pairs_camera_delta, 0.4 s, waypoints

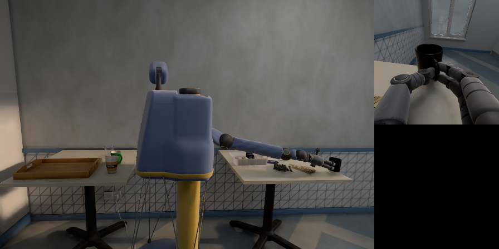R 1028 291 1501, 93 30 22, 18 16 -97, 0, tips 0 -12 175, 15 8 177, -15 12 177. Camera 566, 2 -99 -15

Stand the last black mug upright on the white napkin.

position x=-87 y=-64 z=+90 rotation rx=+0.0 ry=+5.6 rz=+0.2 thumb thumb_x=+0 thumb_y=+24 thumb_z=-13 index index_x=+0 index_y=-21 index_z=-10 middle middle_x=+0 middle_y=-23 middle_z=-10
